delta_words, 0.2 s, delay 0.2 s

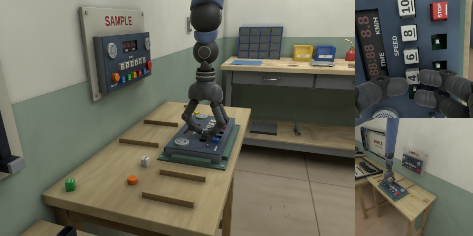R 83 349 812, 0 100 -2, 88 -1 -47, 10, tips 0 -19 160, 15 15 160, -15 12 159. Base. Camera 404, -1 34 94, 100 2 0

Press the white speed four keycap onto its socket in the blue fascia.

R right 1 down 1 close 3t500501499i500499500m500500499 B500500500
